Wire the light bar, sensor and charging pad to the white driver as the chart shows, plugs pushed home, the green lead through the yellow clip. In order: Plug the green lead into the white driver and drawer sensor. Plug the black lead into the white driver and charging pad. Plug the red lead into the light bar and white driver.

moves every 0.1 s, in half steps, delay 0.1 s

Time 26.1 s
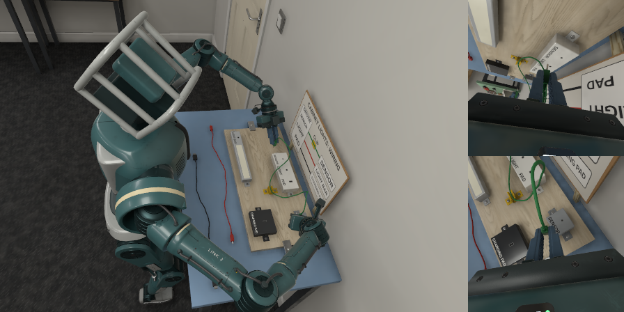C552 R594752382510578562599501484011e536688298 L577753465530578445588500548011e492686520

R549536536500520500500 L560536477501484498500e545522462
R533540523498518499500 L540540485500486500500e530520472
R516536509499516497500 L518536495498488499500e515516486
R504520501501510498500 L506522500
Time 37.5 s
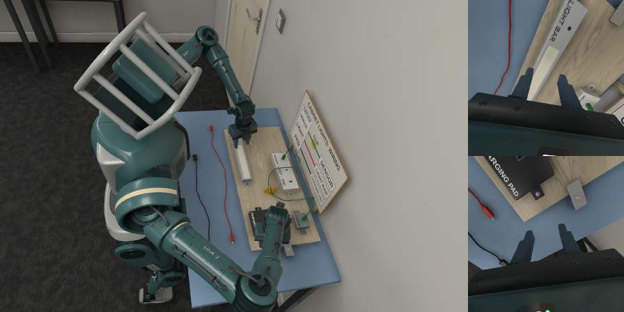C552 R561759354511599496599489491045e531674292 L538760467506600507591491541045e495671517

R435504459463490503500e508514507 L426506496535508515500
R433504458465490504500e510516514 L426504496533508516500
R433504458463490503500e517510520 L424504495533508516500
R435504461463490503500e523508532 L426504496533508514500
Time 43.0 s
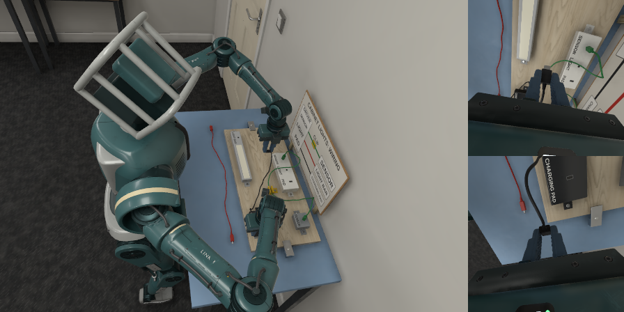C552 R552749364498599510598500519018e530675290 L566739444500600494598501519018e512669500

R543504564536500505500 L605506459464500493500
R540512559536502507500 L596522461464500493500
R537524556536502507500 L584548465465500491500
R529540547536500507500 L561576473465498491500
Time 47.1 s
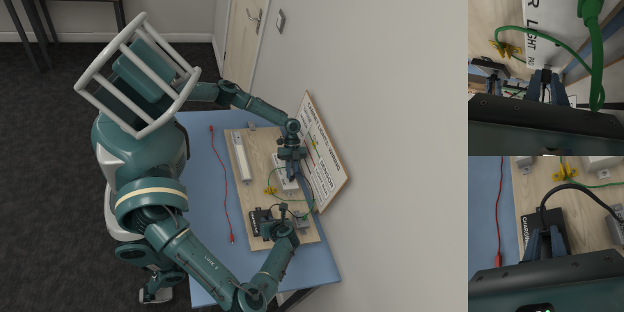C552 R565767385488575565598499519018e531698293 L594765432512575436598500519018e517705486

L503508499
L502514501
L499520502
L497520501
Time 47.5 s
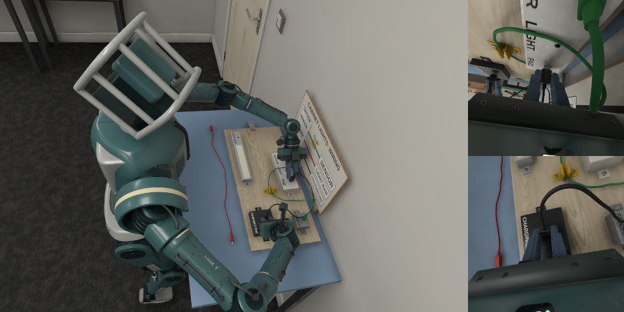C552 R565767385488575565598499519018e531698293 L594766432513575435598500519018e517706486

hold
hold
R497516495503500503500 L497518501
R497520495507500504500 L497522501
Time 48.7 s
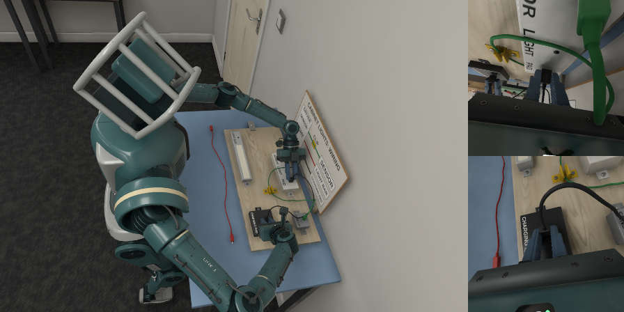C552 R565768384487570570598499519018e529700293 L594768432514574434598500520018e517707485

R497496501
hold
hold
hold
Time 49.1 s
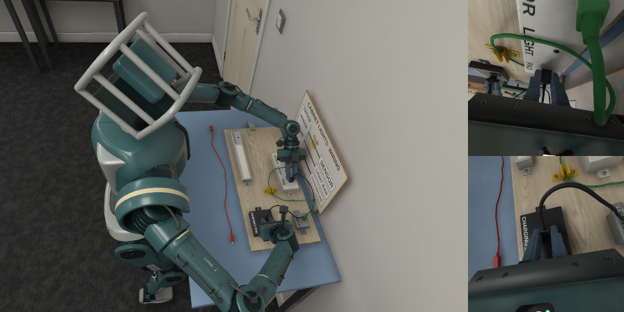C552 R565768384487572568598500519018e530700293 L594768432513575435598500519018e517706485

R500500500500500500500
hold
hold
hold
R500500500500500500517 L500498500500500500517
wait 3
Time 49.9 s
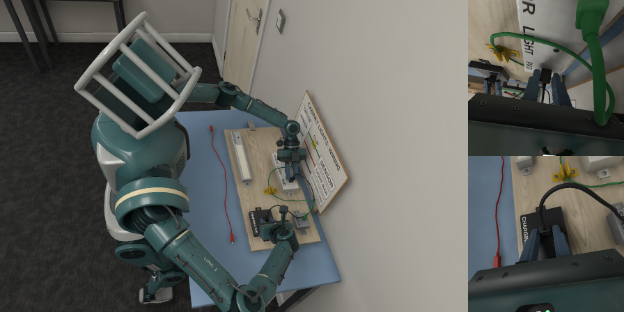C552 R565768384487572568598500519025e530700293 L595768432513575435598500519022e517706485

R500500500 L500500500
R499494496 L497490510
R501488490502500501504 L493476523500500500504
R502482486 L486462538
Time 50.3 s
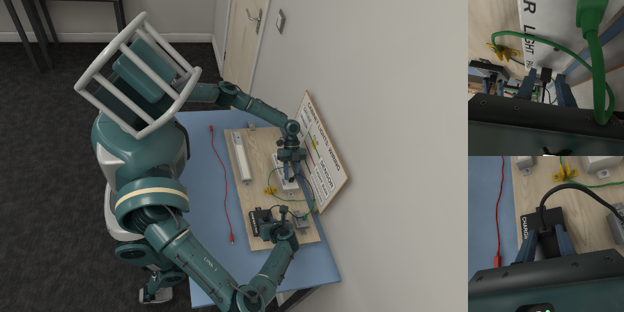C552 R565768384487572568598500519035e529699292 L594767432512575435598500519035e517706486

R502480482499498502500 L479454548
R503478476490500499500 L468460557508500500500
R502480473480500496500 L454472559520500504500
R496482474472500496500 L444486558527500506500e468454557
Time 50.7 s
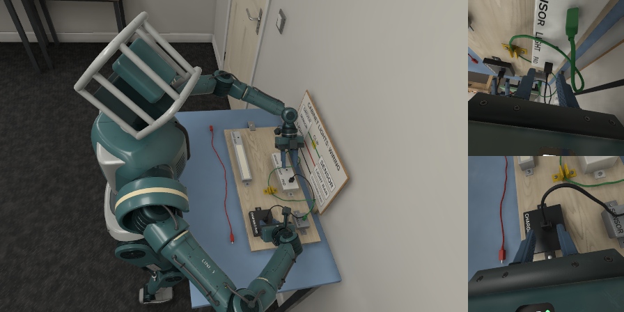C552 R565763380487573567598500519039e528697290 L590758442513577437598500519039e512701497

R489484474466500494500 L439498556531502508500e466454550
R482486476464498493500 L433506555534502506500e467460544
R479488481464498493500 L432508550534500506500e469462539
R473494485464500495500 L432510552533500508500
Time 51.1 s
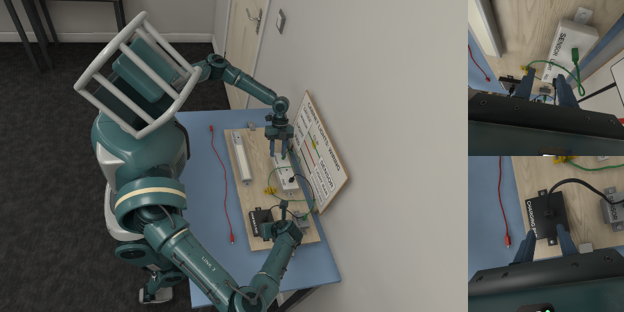C552 R563760374491587548598500519039e529689289 L577757454509589456598499519039e504692509

R470498489464500495500e521470521 L432510552535500509500
R471500493464500493500 L433508553536500507500
R470502497464500493500 L433508553534502506500
R469506499464500493500 L432508552533502508500
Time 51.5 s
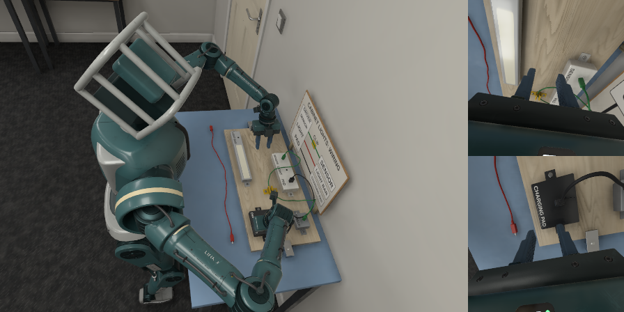C552 R557759372495597523598500519039e533683294 L562759466505598480598499519039e498684515

R471506499464500493500 L432506550533500508500
R470506497464500495500 L432506550536500507500
R469504499466500494500 L433506553536500507500
R469504499466500494500 L433506553533500508500
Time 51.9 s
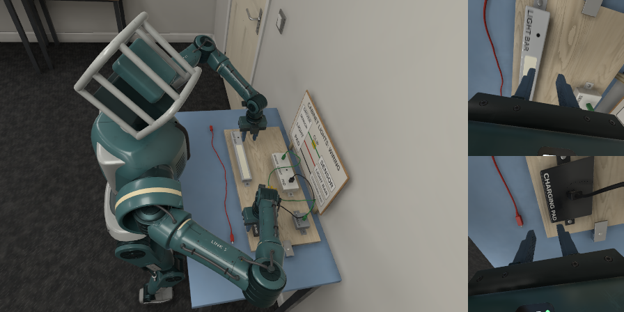C552 R550760371500600496598500518039e540680304 L547760477500600506598499519039e492681520

R471504499464500495500e531490575 L432506552533500508500e485488508
R471502499464500495500 L432506552535500509500
R469502499464500493500 L432504552536500507500
R469502499464498493500 L432502550534500506500
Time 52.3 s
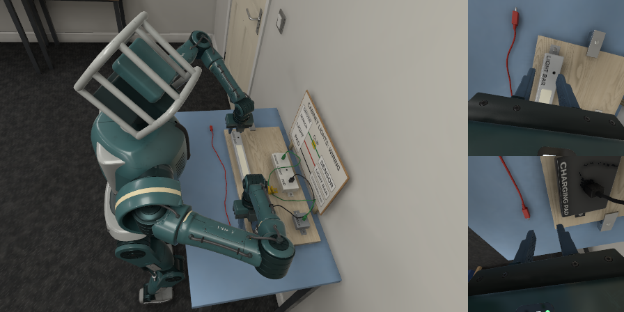C552 R544761371505595470598501518039e546679320 L532761489495595531598500518039e488679522

R471500499464498493500 L432502550534500506500
R470500501466500494500 L432502552535500509500
R468502501466502494500 L432502550535500509500
R475500499468500494500 L443500541532500506500
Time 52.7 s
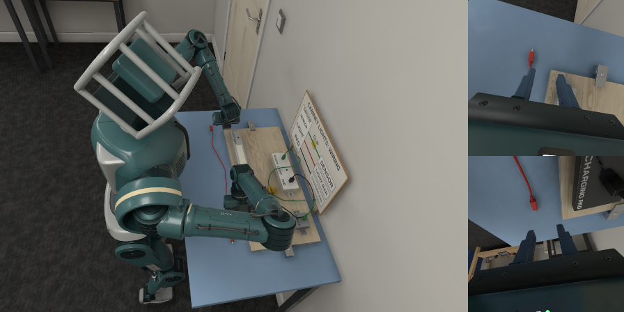C552 R538761371510584446598500518039e550681337 L517762500491584554598500518039e484680524

R482498498472500496500 L459500531526500504500e506504495
R490498499482500497500 L478500518518498503500
hold
hold
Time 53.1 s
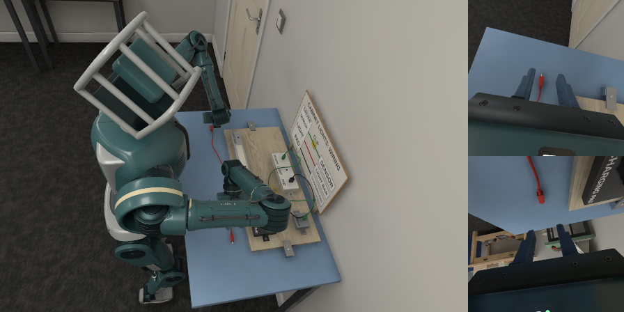C552 R534761370513571431598500518039e549684349 L508762507488571569598499518039e484681524

R501518496500502500489e499508502 L499518504499500502489
R502538494500504500500e498520506 L498538506499498502500
R502556492500504500500e498530508 L498558508
R503564490500504500500 L498566508500498500500e506546494
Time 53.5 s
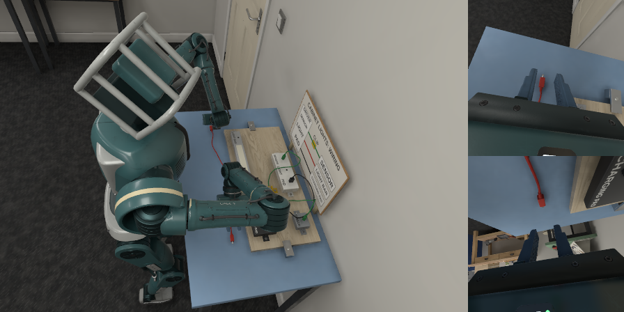C552 R534765370512571430599500517028e549686349 L507766508486571569598500519028e485683523

R502558494500504500500 L497558503500498500500e504546493
R501544498500504500500 L497544501500498500500
R500530500 L500532500
R500520500 L500520500
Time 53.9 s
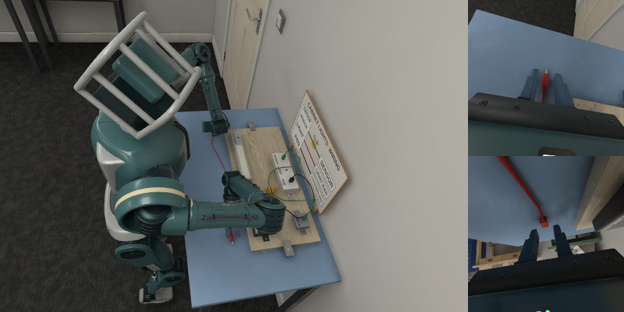C552 R534776369510570430599500514028e548694351 L507777509485571569598501520028e487691522

R498512499 L500510500
hold
hold
hold
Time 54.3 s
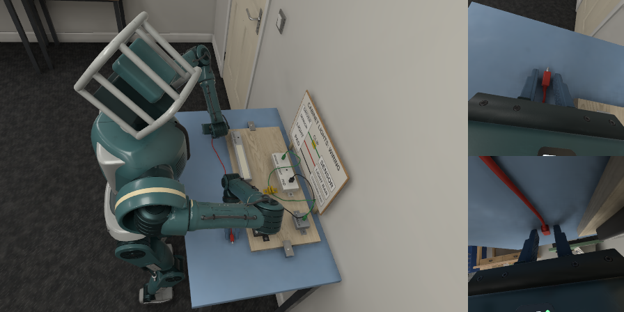C552 R534780368509570430599500513028e548696352 L507781509485571569598500521028e488693521

L500502500
R500502500500502500472 L500504500500498500472
hold
hold
hold
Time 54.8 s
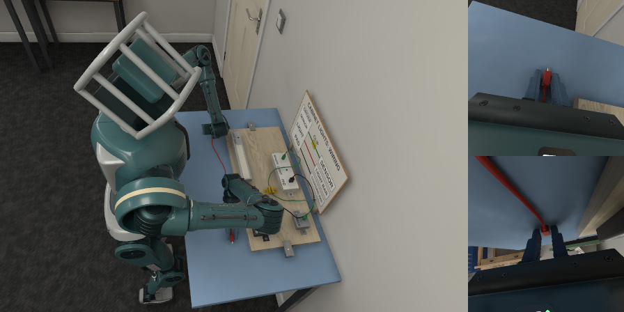C552 R534780368509570430599500512014e548696352 L507781509485571569598500521015e488693521

hold
hold
R499498502 L502500501
R501480504 L502492501
R502460507502500501500 L501484498498500499500
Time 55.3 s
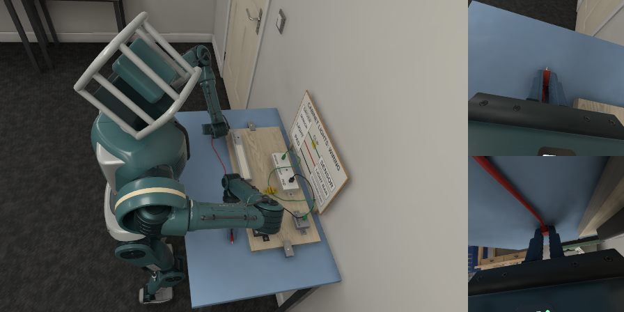C552 R534779369509570429599500512012e548696352 L507781509485571569598500521012e488693521

R505440512509504497500 L500474494491498495500
R508428521517510493500 L502470492483496493500
R518426531524514489500 L505468491476494488500
R526432537527516487500 L505470489473494485500e433486527
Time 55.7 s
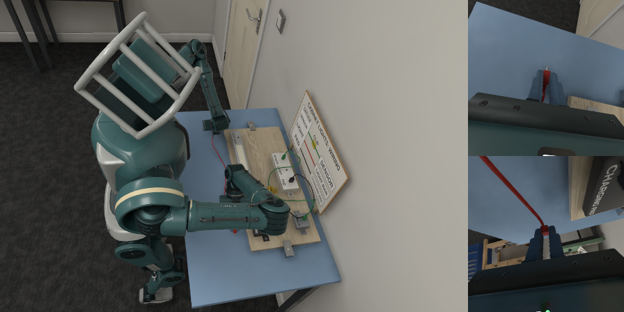C552 R535766372509577436600495508012e549687347 L508775507486577562597498523012e483690524

R538440545529518488500 L508468488473492485500e432490525
R545448550529518488500 L512470489473492487500
R550454553529516488500 L516472488473494487500
R554456555529516488500 L519472487473494485500
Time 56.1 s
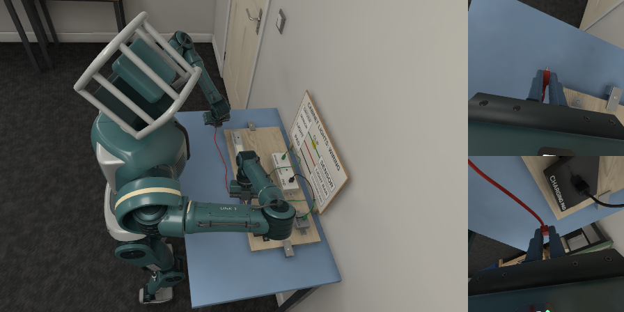C552 R544753382509588453599486493012e550678341 L510769505492589544595494530012e470686529

R556458557529516488500 L521472486473492485500
R556458557529516486500e497478495 L524474484473492487500
R555460559529516486500e497480501 L526476483473492487500
R554466563529516486500e499488504 L528478484471492487500
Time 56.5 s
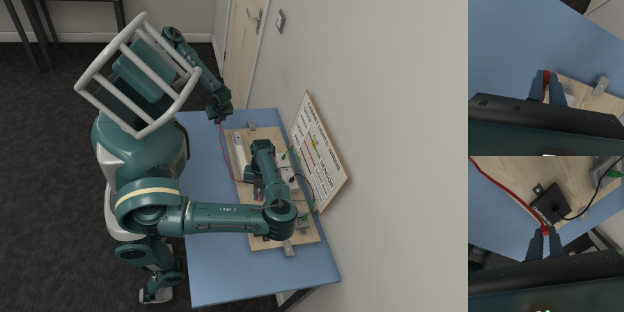C552 R556744395513595472595480477012e549673338 L514763501500597525593491537012e460684531

R555474567529516486500e500498513 L530480484471492485500
R555480572531518487500e501504517 L532482485473492485500
R555488573529516486500e501508523 L533484483473494487500
R554492577529516486500e501510525 L534484483471494487500
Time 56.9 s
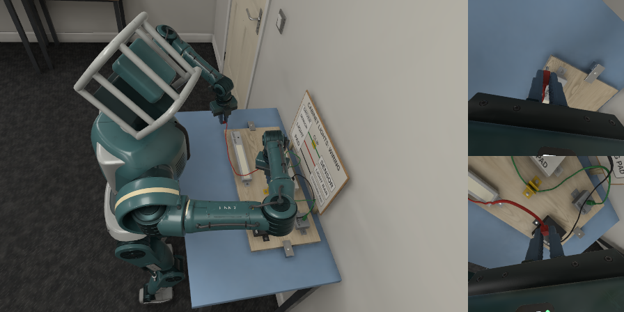C552 R566738407519597489590478463012e549672341 L520759498508599507590490543012e454683532

R551496579531516487500e501516530 L536486484471492485500
R549498578531516487500e501518532 L536488484473492485500
R550502576529516486500e499516537 L537492482473492485500
R550504576529516486500 L537496482471492485500
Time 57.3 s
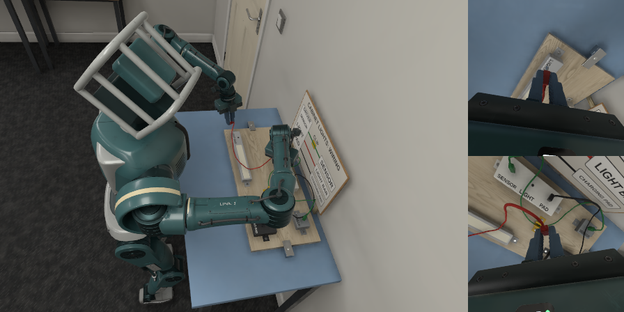C552 R577737424528596507582479447012e549675347 L528756494518597487586491550012e452683532

R548516574529516486500 L536504484471492485500
R545530571531516487500 L532514485473494487500
R535550555531516487500 L525522487473494487500
R524568537529516486500 L518526491471492485500
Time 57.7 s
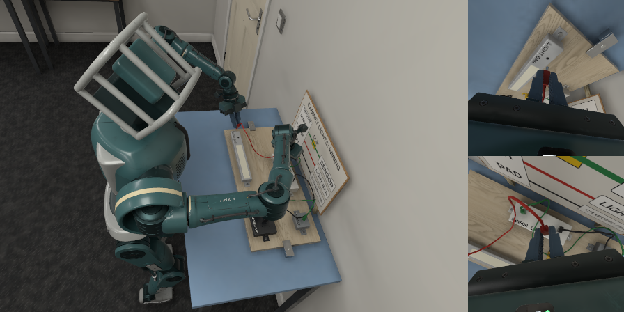C552 R589741441541588525572486432012e549681356 L536758490530589466582494557012e452684532

R512578521529516486500 L511530493471492485500
R503582509529516486500 L506530495473492485500
R499568504526514489500e494554486 L504524495477494487500
R499548502521512492500e493542487 L503516497480494490500
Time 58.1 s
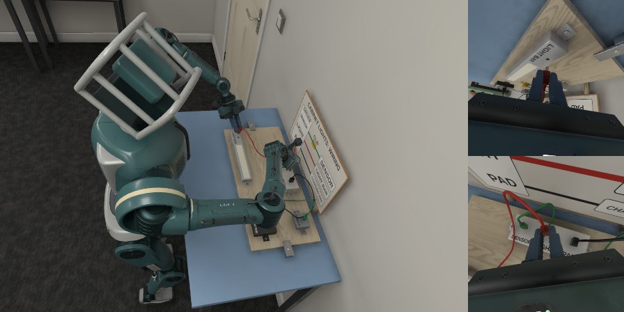C552 R592755445552578536563494423012e548694356 L539763489541578452578498562012e451686532

R499524502514506494500e496524492 L503508499487496494500
Re499510497
hold
hold
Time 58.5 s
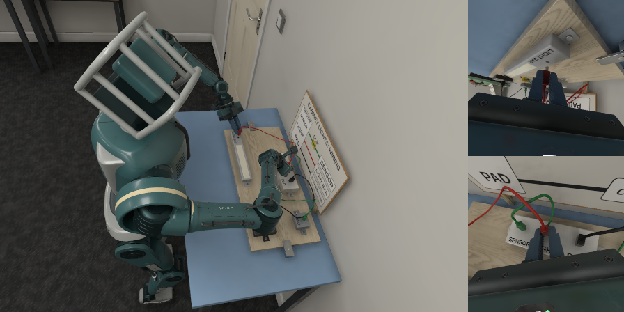C552 R592762446557571541559500419012e547699354 L539765489546571446576500565012e451687532

hold
hold
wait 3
R501504496
R501508496
